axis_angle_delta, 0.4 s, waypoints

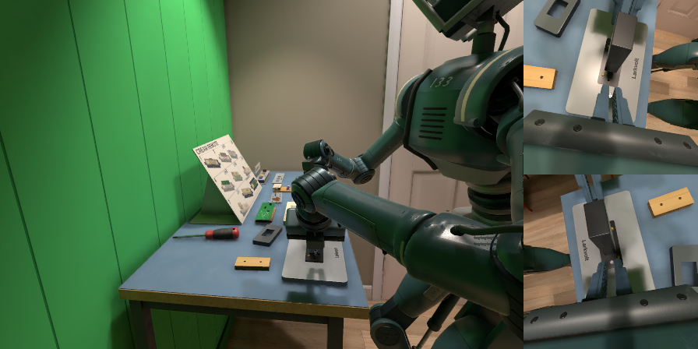R 370 9 68, -1 58 -81, 100 1 0, 13. L 364 140 67, 0 -57 -82, -100 -2 1, 8. Base. Camera 349 712 381, 22 -94 -25, -98 -21 -4

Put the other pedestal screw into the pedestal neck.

right position: 0.0 0.0 0.0
left position: 0.0 -0.5 -0.8; rotation: 0.05 0.54 0.84 0.1; gripper: 0.7
base: 0.0 0.0 0.0
